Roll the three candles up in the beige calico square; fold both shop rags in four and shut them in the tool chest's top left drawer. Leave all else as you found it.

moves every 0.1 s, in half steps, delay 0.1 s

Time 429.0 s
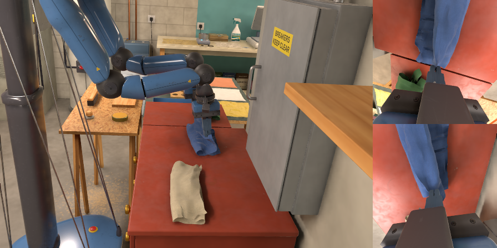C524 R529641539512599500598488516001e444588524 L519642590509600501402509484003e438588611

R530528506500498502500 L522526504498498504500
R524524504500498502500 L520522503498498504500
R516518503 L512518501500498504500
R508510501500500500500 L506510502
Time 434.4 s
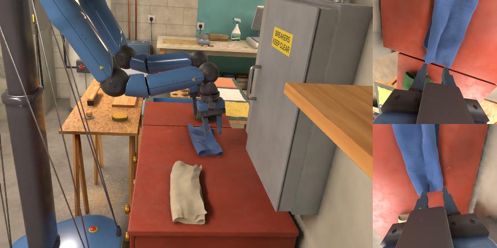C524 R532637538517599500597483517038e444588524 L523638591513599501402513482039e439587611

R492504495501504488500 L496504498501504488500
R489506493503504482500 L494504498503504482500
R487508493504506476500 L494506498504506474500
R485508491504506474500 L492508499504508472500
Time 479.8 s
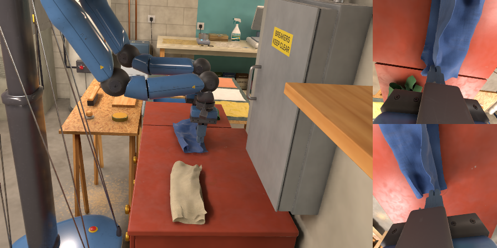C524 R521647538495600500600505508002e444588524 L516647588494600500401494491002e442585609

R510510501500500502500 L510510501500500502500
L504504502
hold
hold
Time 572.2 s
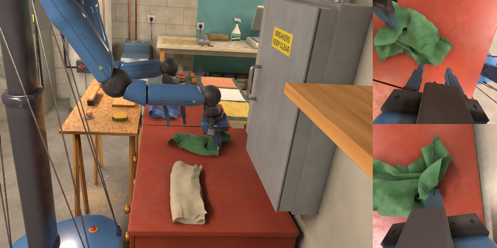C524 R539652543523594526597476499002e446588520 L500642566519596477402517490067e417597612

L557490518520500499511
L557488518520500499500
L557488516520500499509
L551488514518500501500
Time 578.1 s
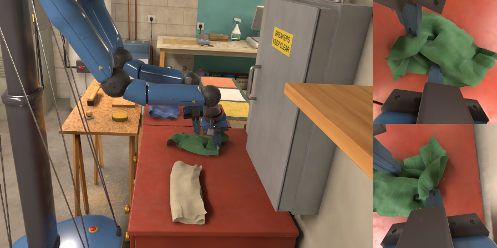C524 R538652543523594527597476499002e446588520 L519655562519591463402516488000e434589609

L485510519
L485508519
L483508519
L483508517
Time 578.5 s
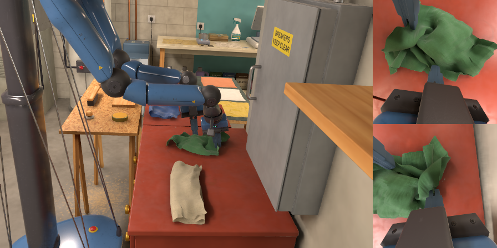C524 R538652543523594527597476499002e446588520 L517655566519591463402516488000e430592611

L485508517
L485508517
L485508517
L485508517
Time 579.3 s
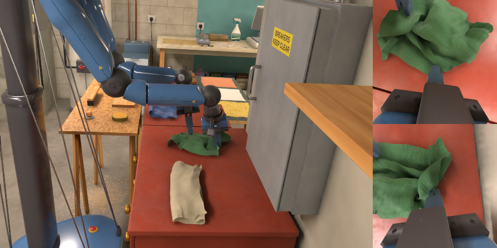C524 R538652543523594527597476499002e446588520 L512655573519591463402516488000e425594614

hold
hold
L496508502
hold
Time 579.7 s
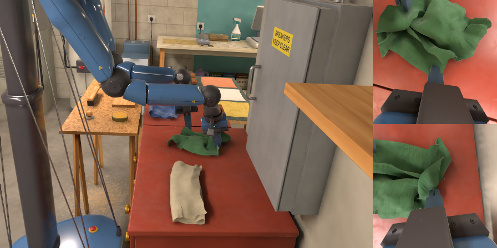C524 R538652543523594527597476499002e446588520 L511655574519591463402516488000e423595615

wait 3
L496510502
hold
hold
L490510505
L484512507
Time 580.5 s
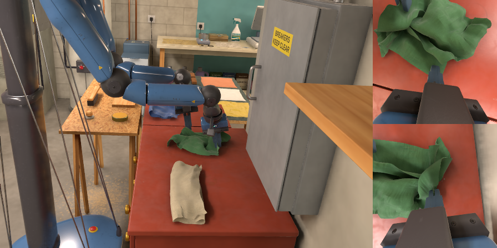C524 R538652543523594527597476499002e446588520 L511655574519591463402516488000e422595616

L482512507
L480512507
L478510508
L478510508
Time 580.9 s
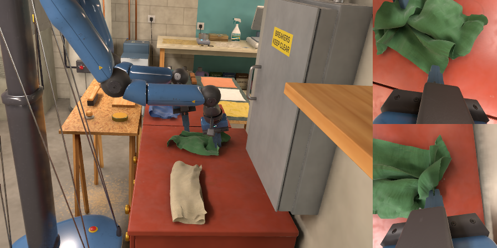C524 R538652543523594527597476499002e446588520 L508655576519591463402516488000e419597616

L480512505
L482512505
L480510507
L478510508
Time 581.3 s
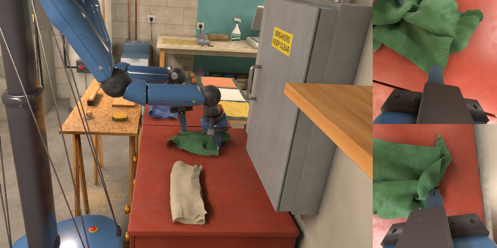C524 R538652543523594527597476499002e446588520 L505655577519591463402516488000e416598617

L480510507
L480510507
L478510508
L479510510
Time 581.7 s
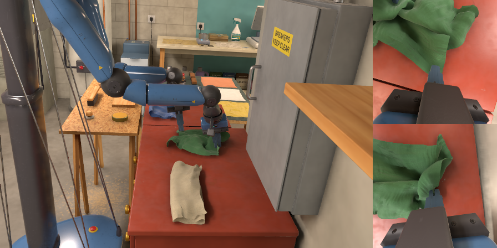C524 R538652543523594527597477499002e446588520 L502655578520591463402516488000e413598618

L484512507
L490510505
L492510503
hold
L492510503502500502510
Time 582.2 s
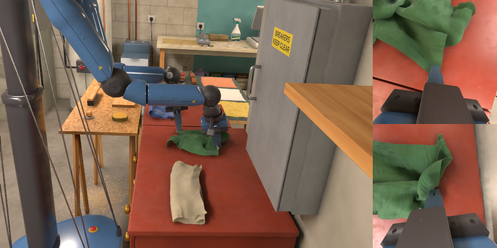C524 R538652543523594527597477499002e446588520 L501655579520591463402516488000e412599619

R502496498498498500500 L494506506502500502507
R500494498498496498500 L497502510500500504517
R498490500498494496500 L503494518
R494488500498490496500 L512482525502502502529
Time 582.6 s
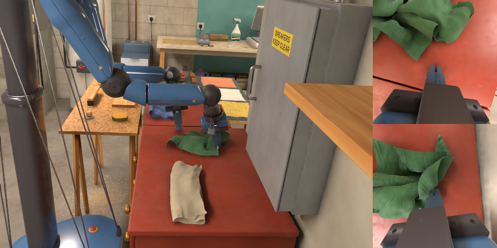C524 R538650543523594526597475502002e445588520 L501655581519591463402515488004e412599619

R488486501496484496500 L518472527
R486482501496482494500 L520470529502502500538
R484478503494478494500 L526472520502504498500
R482476501494476494500 L531476512500506498518
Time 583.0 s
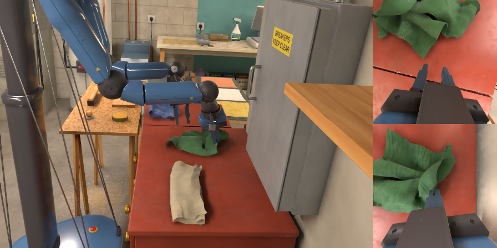C524 R536647543523594526595472514002e443589520 L504649586518592464402515490043e414598619

R480476501491474493500 L536482503500510498500
R480474501491472491500 L542486495502512496509
R478474504489470491500 L543490491502512496500
R478472504489470491500 L543490489500512496509
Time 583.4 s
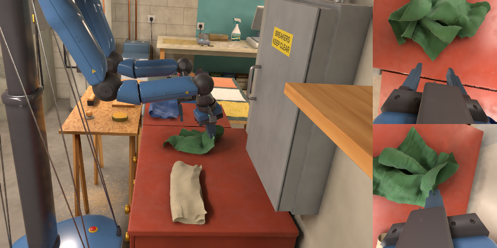C524 R531641544524594525588468535002e438592520 L513646586517591463402518497063e423596619

R476472504489470491500 L543488491500514496500
R478472504491470491500 L543488491500514496509
R478472502491470493500 L543488491500514496500
R478472502489470493500 L543490491500514494506
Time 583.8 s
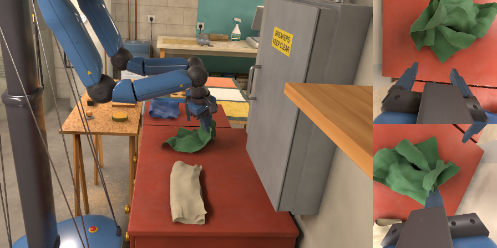C524 R526635544525594523575466557002e434594520 L523643584516591461402520508082e433591617

R480476503489474493500 L539490491500512494500
R482480503493478492500 L533492492500510496500
R488484501496482494500 L524492494500506498500
R492488501496488496500 L514494497502504498500
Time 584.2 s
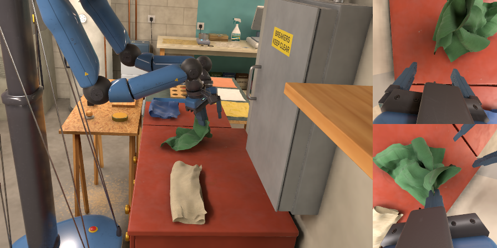C524 R522630545526594522560466573002e430595520 L532641582515590460404524516088e444585616

hold
L502500500500500500503
L500500500
hold
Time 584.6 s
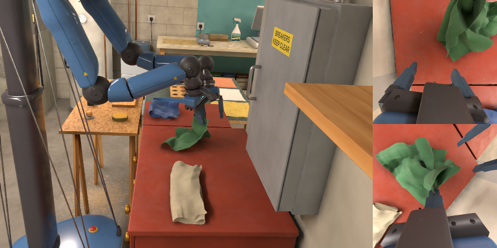C524 R522629545526594521558467575002e430595520 L532641582515590460404524517088e444584616

hold
hold
hold
hold
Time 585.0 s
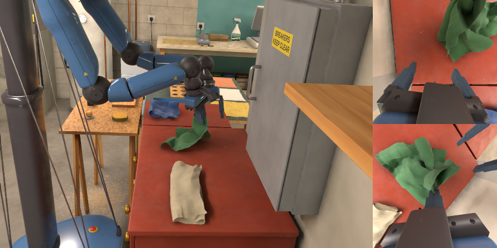C524 R522629545526594521558467574002e430595520 L532641582515590460404524517091e444584616

hold
L498498498496502502500
L498496494494502504500
L497494490488502507500
L497492484483502509500
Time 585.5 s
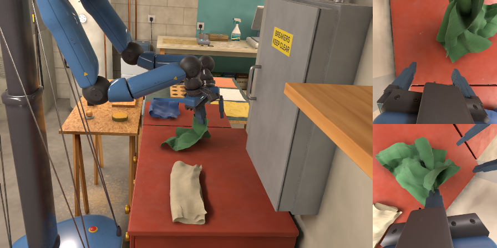C524 R522629545526594521558467574002e430595520 L532641581513590458404523518091e445583616

L495492480479502512500
L494490478475502512500
L494488478473502514500
L492488478475504514500
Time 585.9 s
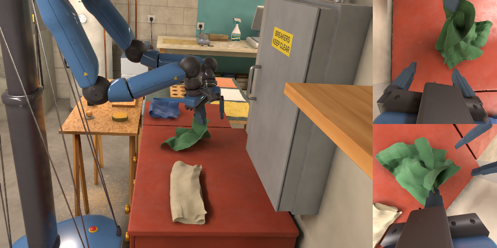C524 R522629545526594521558467574002e430595520 L531639576504581442403517516091e450580618

L492488478475504514500
L495488480475504514500
L495488482477502514500
L495490484481502511500
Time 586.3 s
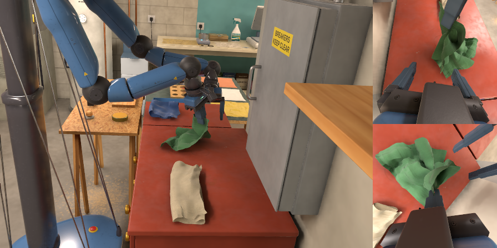C524 R522629545526594521558467574002e430595520 L530637572495570429402510516091e455575619

L497492488486502507500
L498494494492502503500
L498498498496500502500
hold
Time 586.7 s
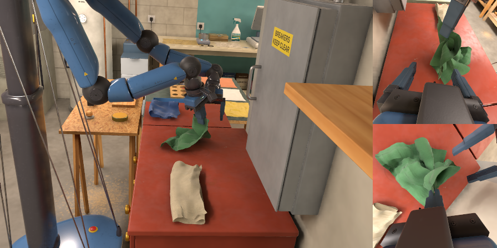C524 R522629545526594521558467574002e430595520 L529635570491562422402506516091e460570620

hold
hold
L496500500502498500497
L494500504504494502493
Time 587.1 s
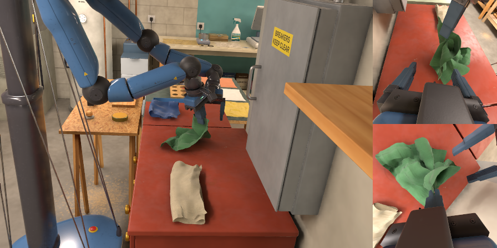C524 R522629545526594521558467574002e430595520 L529635570491561421401505516091e460571620

L491498509508490505500
L485496511513484507487
L479496514517480509500
L477496518519478509494
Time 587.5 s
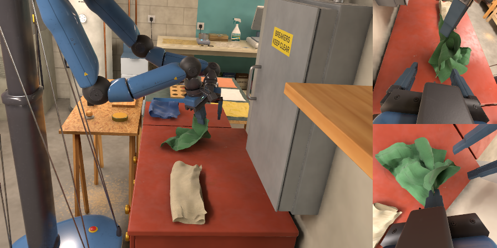C524 R522629545526594522558467574002e430595520 L527635572495567426400500506078e450580620

L477496518519476509500
L479496518519476509494
L479496518519478511500
L477496518519478511495
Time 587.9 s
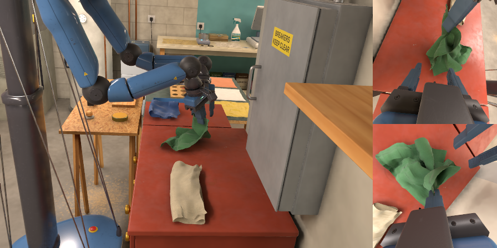C524 R522629545526594522558467574002e430595520 L522634575502576435401494490066e442586619

L479498514517476509500
L478498508517476509497
L478500498517474509500
L479502489515474507500
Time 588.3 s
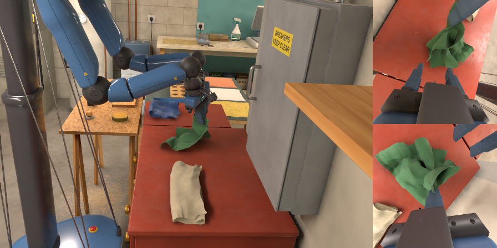C524 R522629545526594521558467574002e430595520 L517633578508585448406489468058e433591618

L479504483515474507500
L481502481515472507497
L481502481515472507500
L481504481515472507500
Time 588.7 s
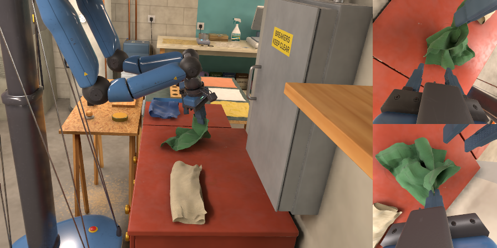C524 R522629545526594521558467574002e430595520 L513634575512590459414489450055e429593616

L479504481515472507500
L479502481514474505497
L479502481512474505500
L479502481513474507500
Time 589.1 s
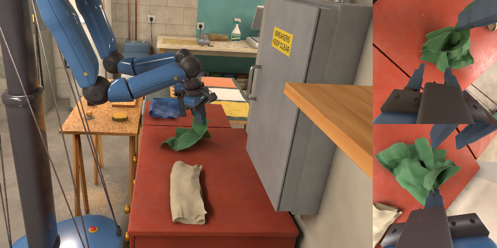C524 R522629545526594521558467574002e430595520 L508635571516595474429493430052e425594611

L481504483513476507500
L485502485510478505500
L489502491508484503500
L492500495506492502500
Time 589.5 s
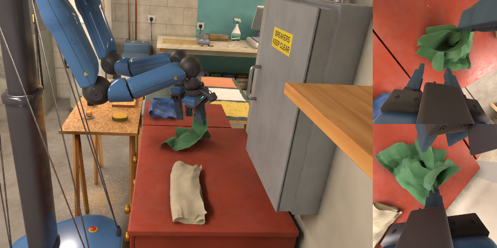C524 R522629545526594521558467574002e430595520 L505635568515598484441496419052e424594609

hold
hold
hold
L500504500
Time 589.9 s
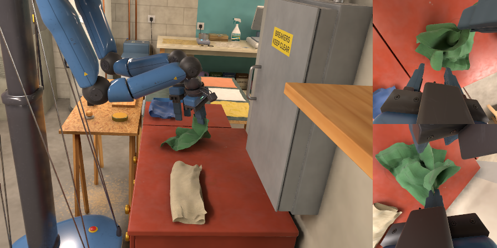C524 R522629545526594521558467574002e430595520 L504635567515598487444498417052e424594608

L498508498500500500503
L496516496
L494522494500500500505
L492528495
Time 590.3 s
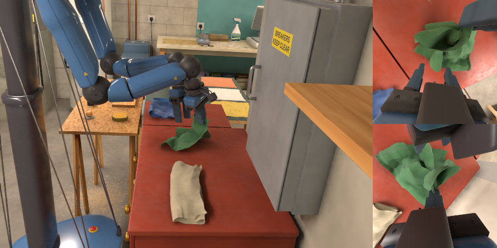C524 R522629545526594521558467574002e430595520 L503639566515598487444498417057e423594608

L494532494
L496534496
L498534496
L498530498
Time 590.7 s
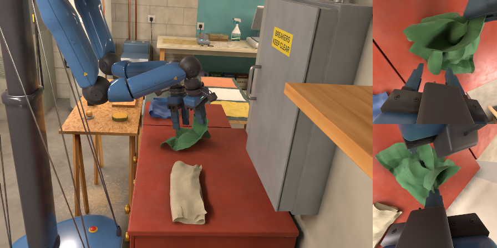C524 R522629545526594521558467574002e430595520 L502646565515598487444498417057e422595608

L500526500
L500518500
L500510498
hold
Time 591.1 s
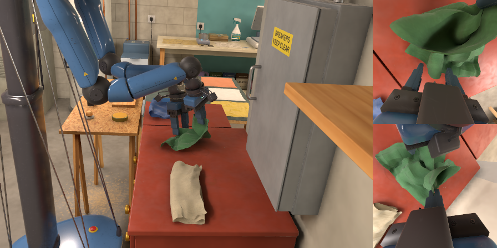C524 R522629545526594521558467574002e430595520 L502651565515598487444498417057e422595608

hold
L500500500
hold
L500500500500500500460
L500498500500500500460
L500498500500500500460
L500498500500500500460
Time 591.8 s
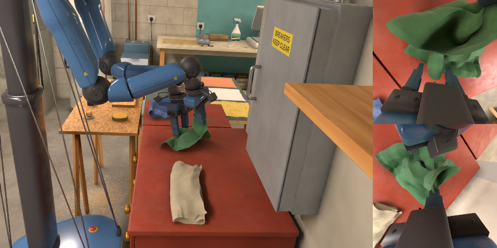C524 R522629545526594521558467574002e430595520 L502651565515598487444498417045e422595608

L500500500500500500462
hold
hold
hold
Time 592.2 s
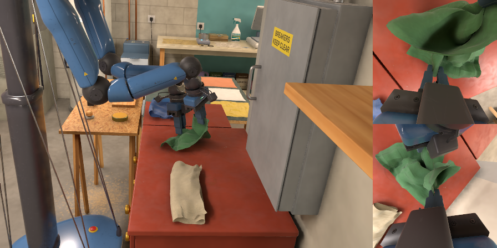C524 R522629545526594521558467574002e430595520 L502651565515598487444497417009e422595608

hold
hold
R502502500502502500500
R504506500502506502500 L500498500
R508512497504512504500
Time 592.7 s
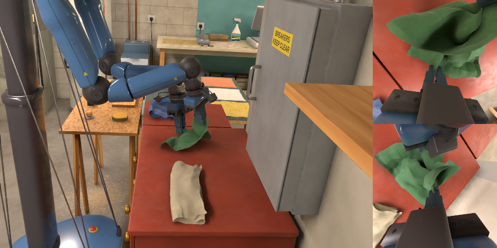C524 R522630545526594522559466573002e430595520 L502651565515598487444498417009e422595608

R512516497506516506500 L502498498
R516520495506520506500 L502498498
R518524495507522508500 L502498498
R520526495509524507500 L502498498
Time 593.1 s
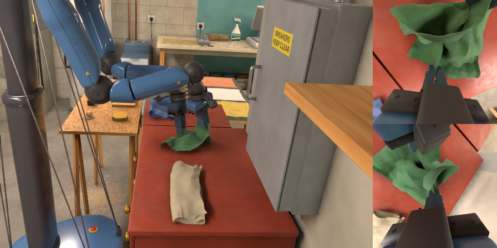C524 R525634544525594523570466563002e432595520 L502651564515598487444498417009e422594608

R520526495509524507500 L504498498
R520524495509524507500
R518524495509526507500 L502498498
R518526495509526507500 L502496498
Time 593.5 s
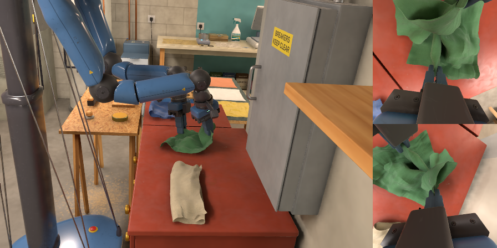C524 R529640543524594524582467547002e436593520 L503650564515598487444498417009e423594608

R518524495509524507500 L502496498
R516522495508522505500
R514518495506518506500 L502498500
R510512497504512504500
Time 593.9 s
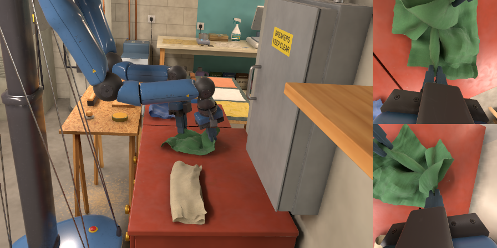C524 R533645542523594526591469529002e439591519 L504650564515598487444498417009e424594607

R506508500502508502500
L500500498
hold
hold
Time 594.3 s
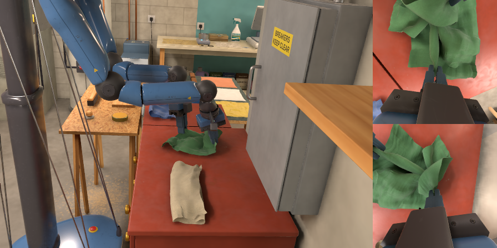C524 R534647541523594526592470524002e441590519 L504650563515598487444497417009e424594607

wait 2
L498498502
L496498504
L492500505
L490500505
